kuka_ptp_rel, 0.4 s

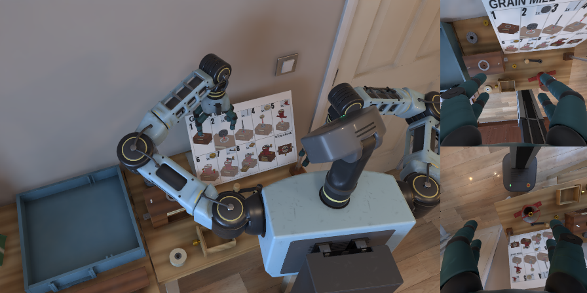R joints 97 33 -63 130 115 -109 13, 274 -80 381, 0 0 -100, 0 100 0, 112, tips 19 -66 131, 19 66 131, -19 66 131, -19 -66 131. L joints 102 54 -79 106 -77 107 -29, 440 225 371, 0 -1 -100, 12 -99 0, 84, tips 19 50 131, 19 -51 131, -19 -51 131, -19 51 131. Torso joints 822. Base. Camera -388 331 1274, 63 -9 -77, -13 -99 2

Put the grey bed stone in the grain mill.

R: PTP_REL {A1 -0.04, A2 0.07, A3 0.01, A4 0.00, A5 -0.02, A6 -0.01, A7 -0.08}
L: PTP_REL {A1 -3.99, A2 8.36, A3 -1.61, A4 -7.42, A5 -6.83, A6 -2.40, A7 -3.35}
L: GRIP(49.0)
L: SET_thumb({thumb_x 0.0, thumb_y -15.3, thumb_z -0.9})
L: SET_index({index_x 0.0, index_y 22.0, index_z -1.9})
L: SET_middle({middle_x 0.0, middle_y 22.0, middle_z -1.9})
L: SET_ring({ring_x 0.0, ring_y -21.7, ring_z -1.9})
